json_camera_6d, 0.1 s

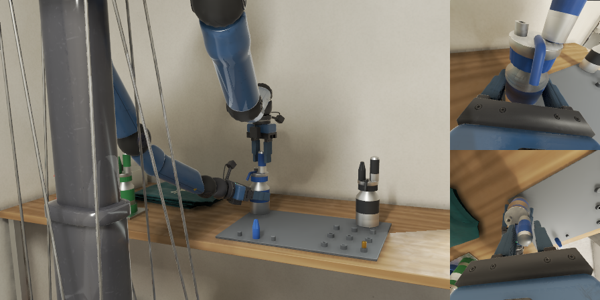R 129 30 1604, 3 99 15, 74 8 -67, 38. L 124 157 1642, 85 16 50, 48 13 -87, 71. Base. Camera 1338, -3 -99 -16
{"right": {"position": [0.129, 0.030, 1.604], "rotation": [0.675, -0.132, 0.726, 0.737, 0.084, -0.670], "gripper": 0.038}, "left": {"position": [0.124, 0.157, 1.642], "rotation": [0.201, -0.979, -0.036, 0.483, 0.131, -0.866], "gripper": 0.071}, "base": [0.000, 0.000, 0.000]}

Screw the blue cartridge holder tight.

{"right": {"position": [0.129, 0.030, 1.604], "rotation": [0.422, -0.152, 0.894, 0.906, 0.038, -0.421], "gripper": 0.038}, "left": {"position": [0.125, 0.157, 1.643], "rotation": [0.203, -0.979, -0.035, 0.483, 0.131, -0.866], "gripper": 0.060}, "base": [0.000, 0.000, 0.000]}
